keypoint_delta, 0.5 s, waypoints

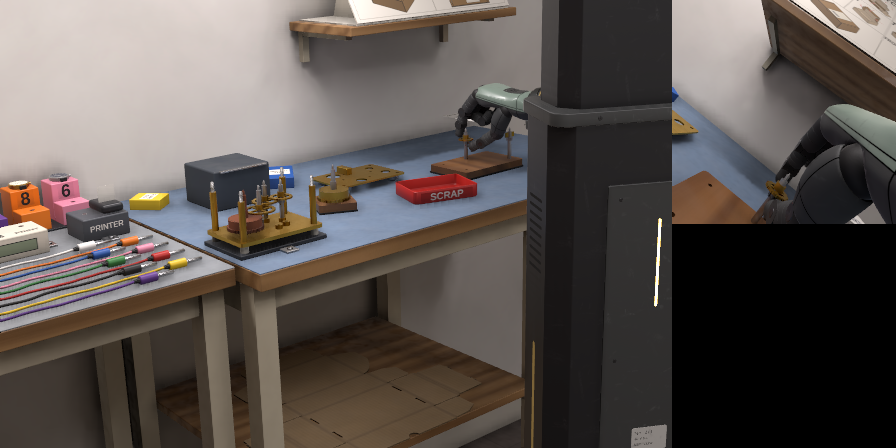R 252 445 2070, -48 76 43, -58 -65 49, 10, tips 20 35 148, 21 74 150, 9 54 76, -14 52 68. Base. Camera 510, -1 29 96, 100 4 0

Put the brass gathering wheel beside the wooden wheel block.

R502500498508509494493492507t500492500i499511499m499499508r500497511 B500500500
